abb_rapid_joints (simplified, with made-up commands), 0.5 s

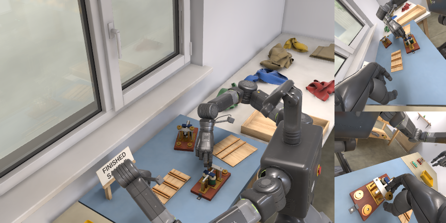R joints 100 32 -83 110 114 -65 -33, 363 7 99, 0 -1 -100, -32 95 -1, 31, tips 15 24 125, 24 69 125, 7 69 125, -10 40 66, -22 40 59. L joints 79 65 -36 85 111 -105 -48, 449 379 191, 0 -1 -100, -26 97 -1, 17, tips 15 -24 124, 15 -69 126, 7 -43 74, -10 -40 66, -21 -40 59. Torso joints 216. Base. Camera -118 1156 1167, 43 -72 -54, -87 -49 -4
T_ROB_R: MoveAbsJ [99.6,31.5,-83.4,110.2,114.3,-65.3,-32.9], v10, fine, tool0;
T_ROB_R: g_MoveTo 30.7;
T_ROB_R: Set_thumb [14.8,23.6,124.7];
T_ROB_R: Set_index [24.1,69.3,124.9];
T_ROB_R: Set_middle [6.7,69.3,124.8];
T_ROB_R: Set_ring [-9.9,40.2,65.9];
T_ROB_R: Set_little [-21.7,40.2,58.7];
T_ROB_L: MoveAbsJ [79.1,65.2,-36.1,84.8,110.9,-104.6,-48.0], v10, fine, tool0;
T_ROB_L: g_MoveTo 16.6;
T_ROB_L: Set_thumb [15.3,-24.3,124.4];
T_ROB_L: Set_index [15.2,-68.7,125.7];
T_ROB_L: Set_middle [6.5,-43.1,74.1];
T_ROB_L: Set_ring [-9.7,-40.1,65.8];
T_ROB_L: Set_little [-21.0,-39.5,59.0];
Set_torso [216.3];
Set_base [0.0,0.0,0.0];

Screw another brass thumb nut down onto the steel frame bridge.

T_ROB_R: MoveAbsJ [95.5,21.1,-78.9,95.8,124.4,-86.9,-67.2], v150, fine, tool0;
T_ROB_R: g_MoveTo 20.5;
T_ROB_R: Set_thumb [14.9,31.3,124.3];
T_ROB_R: Set_index [23.6,67.7,125.1];
T_ROB_R: Set_middle [6.7,64.4,125.5];
T_ROB_R: Set_ring [-9.9,40.1,65.6];
T_ROB_R: Set_little [-20.8,39.2,59.4];
T_ROB_L: MoveAbsJ [79.1,65.2,-36.1,85.1,111.0,-104.5,-47.9], v10, fine, tool0;
T_ROB_L: g_MoveTo 16.9;
T_ROB_L: Set_thumb [15.4,-24.1,124.4];
T_ROB_L: Set_index [15.2,-68.4,125.6];
T_ROB_L: Set_middle [6.5,-43.3,73.5];
T_ROB_L: Set_ring [-9.8,-40.3,65.4];
T_ROB_L: Set_little [-20.7,-39.5,59.1];
